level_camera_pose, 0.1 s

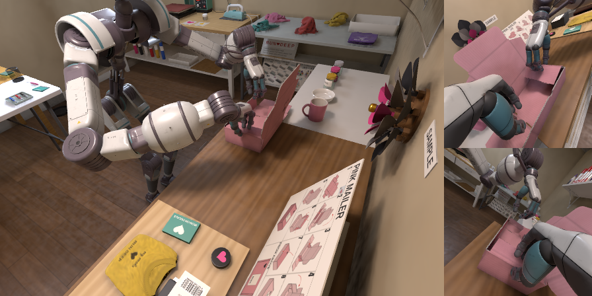R 51 608 789, 13 98 14, 54 -19 82, 26, tips 21 36 152, 29 81 154, 6 84 153. L 116 568 1008, 0 100 -1, -48 1 88, 27, tips 21 -34 153, 29 -82 154, 6 -82 154. Base. Camera 698, -4 67 74, 100 6 0
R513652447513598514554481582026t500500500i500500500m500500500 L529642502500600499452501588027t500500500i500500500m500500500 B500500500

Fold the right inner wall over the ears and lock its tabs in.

R513652447513598514554481582011t501505499i500496499m500501501 L532641503510599501473502596027m500501500
